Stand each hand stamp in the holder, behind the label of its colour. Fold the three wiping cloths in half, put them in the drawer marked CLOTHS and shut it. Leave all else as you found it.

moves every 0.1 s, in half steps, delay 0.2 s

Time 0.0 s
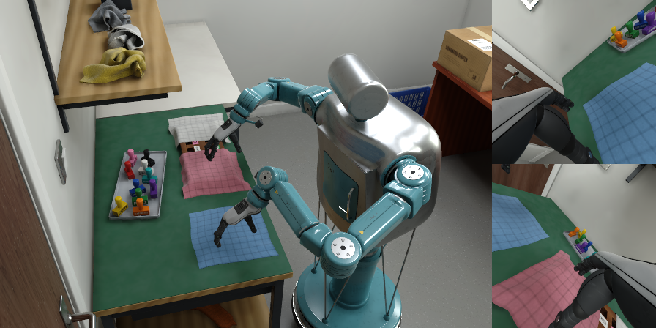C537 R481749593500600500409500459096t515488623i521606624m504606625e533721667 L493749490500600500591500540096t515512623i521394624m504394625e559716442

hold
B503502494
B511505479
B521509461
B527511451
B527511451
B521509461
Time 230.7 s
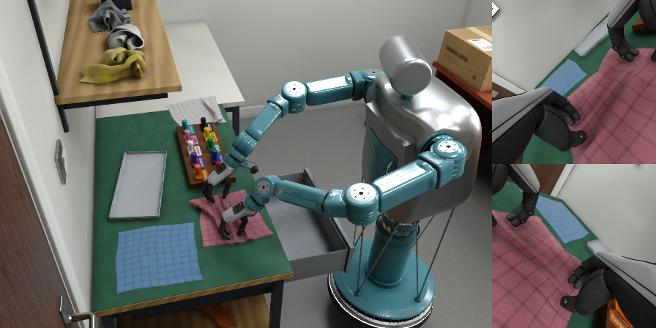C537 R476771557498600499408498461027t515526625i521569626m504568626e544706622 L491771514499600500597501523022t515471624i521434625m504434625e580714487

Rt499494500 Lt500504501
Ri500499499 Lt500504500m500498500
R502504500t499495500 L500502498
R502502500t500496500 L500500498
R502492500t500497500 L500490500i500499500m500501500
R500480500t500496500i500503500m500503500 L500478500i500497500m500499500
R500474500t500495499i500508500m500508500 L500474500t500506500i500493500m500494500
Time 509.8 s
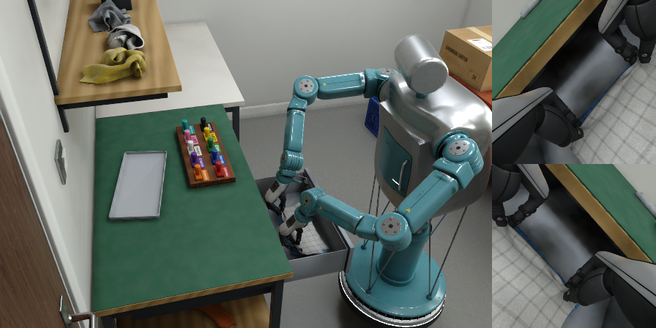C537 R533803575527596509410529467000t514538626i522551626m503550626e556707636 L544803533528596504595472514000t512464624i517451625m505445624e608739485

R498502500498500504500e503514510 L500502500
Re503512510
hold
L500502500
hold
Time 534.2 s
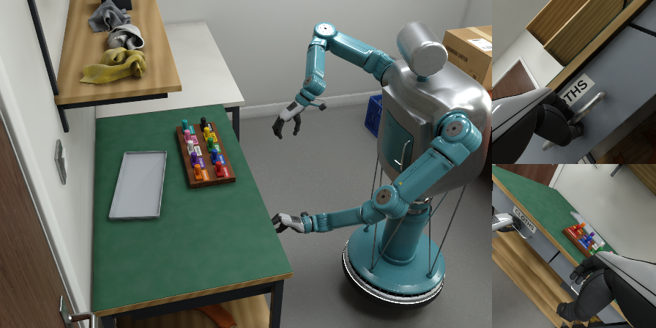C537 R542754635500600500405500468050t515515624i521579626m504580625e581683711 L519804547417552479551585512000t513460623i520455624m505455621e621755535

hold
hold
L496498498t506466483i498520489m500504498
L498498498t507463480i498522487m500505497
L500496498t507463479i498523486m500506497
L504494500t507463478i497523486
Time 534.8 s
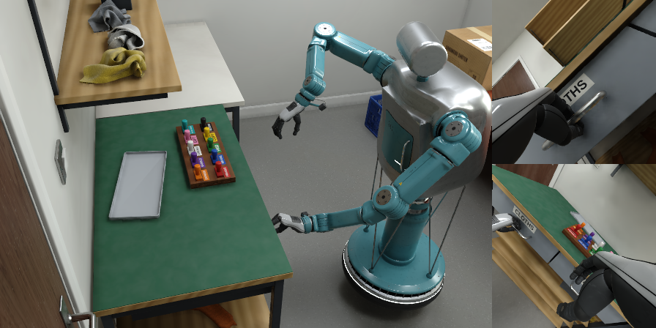C537 R542754635500600500405500468050t515515624i521579626m504580625e581683711 L519804547418553480551585512000t513460623i520455624m505455621e621755534

L508492501
L512492501t507464479
L512490501t505475488i498512493m500499499
L510490503502500498500t503500498i501491500m500489501
L510490503t501518502i501480502m500478504
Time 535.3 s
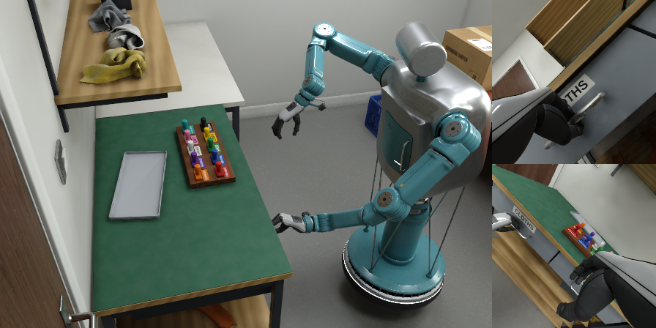C537 R542754635500600500405500468050t515515624i521579626m504580625e581683711 L520804547418553480551585512000t513460623i521455624m505455622e622755532

Lt501521501i501479502m500481503
L504500500t501519501i499480501m500483502
L504504502t500508500
Lt500501500i499492500m499491501
L502500500t500498500i500494500m499493501
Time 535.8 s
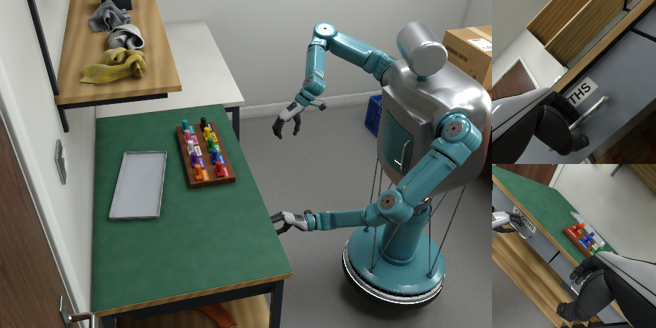C537 R542754635500600500405500468050t515515624i521579626m504580625e581683711 L522803547418554480552584513033t515480624i522433625m505433624e623755529

L502500500t500498500i500495501m499494501
L502500498i500496501m500495501
L504500498
L504500500
L504500500
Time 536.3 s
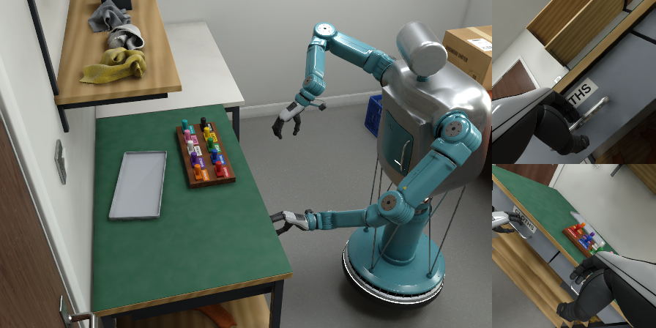C537 R542754635500600500405500468050t515515624i521579626m504580625e581683711 L523802547418554480552584513038t515479624i521427625m504426625e624755528

L504500502m500500501
L504500502i500502500m500503500
L506498502t500502500i500501500m500502500
L510496501m500501499
L514492503
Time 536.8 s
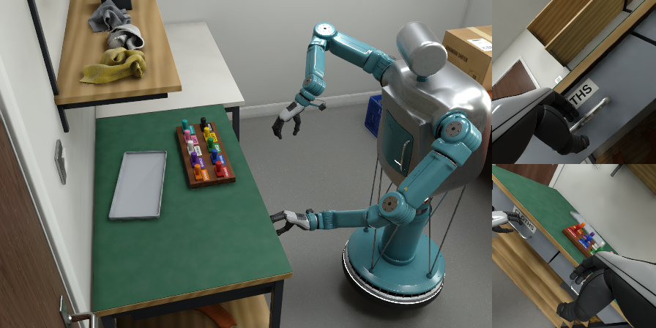C537 R542754635500600500405500468050t515515624i521579626m504580625e581683711 L524802548418554480552584513038t515479624i521426626m504426626e625755527

L518488505
L520484505
L524484504
L525486506
L523486506
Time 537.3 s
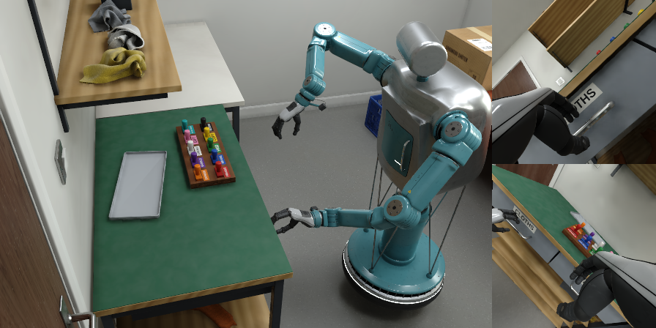C537 R542754635500600500405500468050t515515624i521579626m504580625e581683711 L528799549418554480552584513040t515481624i521426626m504426625e627755523

L521486507
L514490503
hold
L502498500
hold
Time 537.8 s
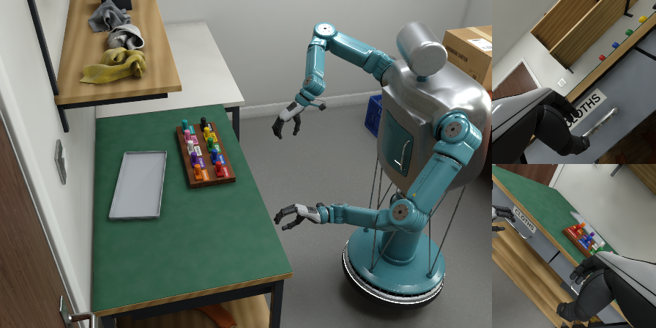C537 R542754635500600500405500468050t515515624i521579626m504580625e581683711 L533796550418554480552584513040t515481624i521426626m504426625e631755518

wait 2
Rt500495500i500505500m500505500 Lt500505500i500494500m500495500
Rt500489500i500511500m500510500 L502498500t500511500i500489500m500489500
R502500500t500486500i500514500m500514500 L510494501500500498500t500516500i500484500m500484500
R504500500t500489500 L518488501502500494500t500516500i500485500m500485500
R504498502500500502500 L526482502501502492500m500490500e512486467
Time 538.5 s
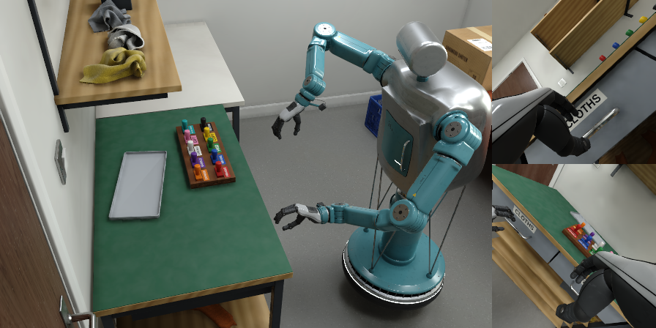C537 R542754635500600500405500468059t515510624i521584626m504584625e581683711 L534796550418554480552584513049t515485624i521421626m504421625e631755518

R506498502 L534476502501504490500t500505500
R506500502498500502500 L536474501503504488500
R508500501498500502500 L538472501503502488500
R508500501 L538474501503502488500
R506498502500500502500t500497500i500503500m500503500 L538474501503502488500t500503500i500496500m500496500
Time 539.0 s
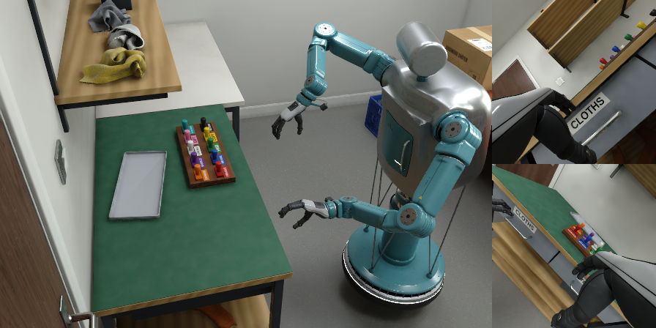C537 R543754635499600500405499468080t515499624i521594626m504594625e581683712 L541791550422561483559580513080t515501624i521406626m504406625e635752509

R506498502t500492500i500509500m500508500 L536472501503504486500t500509500i500492500m500491500
R506498502498500502500t500489499i500511499m500511500 L536472501501504486500t500511499i500491499m500489500
R508498501498500502500m500509500 L532472498503502484500i500493498e508476471
R508500503500500502500i500503499 L530472496503500484500e504472472
R508500503500500502500 L526470494503502482500e504472474
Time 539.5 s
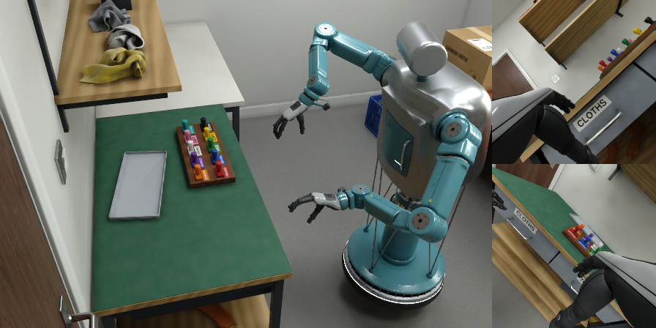C537 R545754635497600499405497468096t515491624i521603625m504602626e582684713 L552784551430570486569571513096t515509624i521398625m504398625e640748501

R508498501498500502500 L525470492503502482500
R508498501498500502500 L525470492505502480500
R508498501500500504500 L526470494505502480500
R510500503 L524470494503502482500
R510500503500500502500 L524472492503500482500
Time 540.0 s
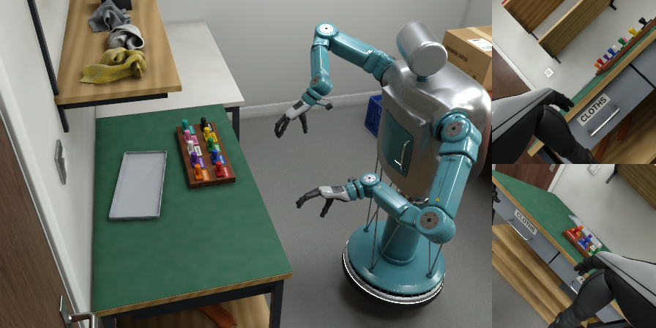C537 R547753636495600498406494468096t515488623i521606624m504606626e583685715 L560777550443581490580558514096t515512623i521395624m504394625e642741494

R508498501498500502500 L524470492503500480500
R508498501 L524474494503502482500
R506500502 L520478495503502486500
R504500502500500502500 L514484495503500488500
L508490497
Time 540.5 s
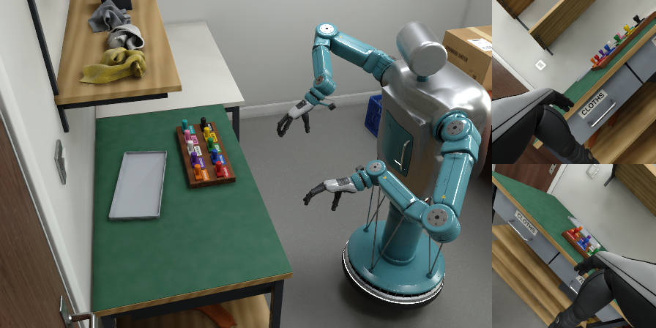C537 R550753636493600497406492468096t515488623i521606624m504606626e584685716 L567769548457590493589543515096t515512623i521395624m504394625e643734489

L504496500
hold
hold
hold
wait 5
R502500500
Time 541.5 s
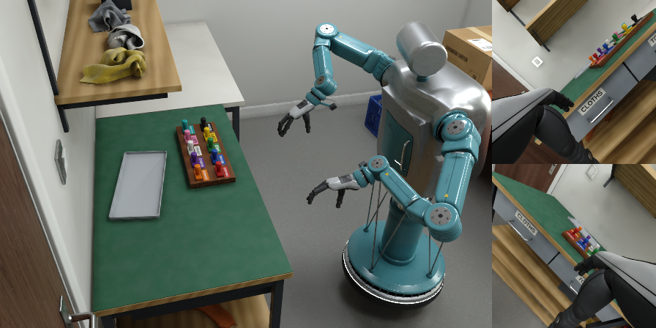C537 R550753637492600497406491468096t515488623i521606624m504606626e584686716 L569767548462592494591538515096t515512623i521395624m504394625e643732488

hold
R500500500
hold
hold
hold
hold
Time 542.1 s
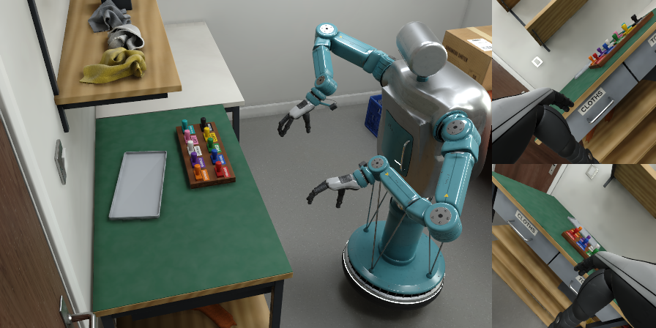C537 R550753637492600497406491468096t515488623i521606624m504606626e584686716 L569767548462592494591538515096t515512623i521395624m504394625e643732488

hold
hold
hold
hold
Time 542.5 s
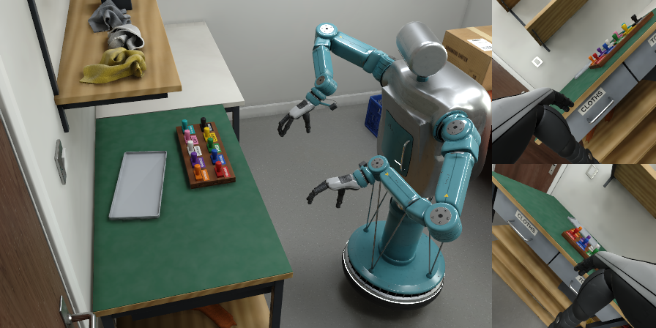C537 R550753637492600497406491468096t515488623i521606624m504606626e584686716 L569767548462592494591538515096t515512623i521395624m504394625e643732488

hold
hold
hold
hold
hold
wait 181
done
